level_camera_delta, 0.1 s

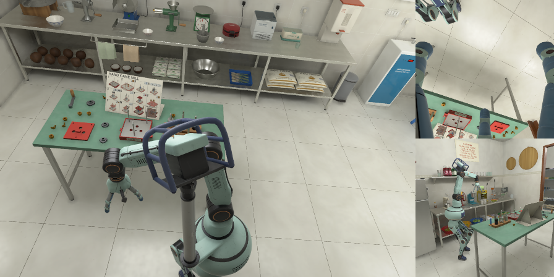R -258 1052 603, 0 100 0, -100 0 7, 142, tips 0 -82 147, 71 41 147, -71 41 147. Base. Camera 1437, 8 73 68, 99 -11 0

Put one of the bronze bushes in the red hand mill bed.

R499500501500500500500 B539533457
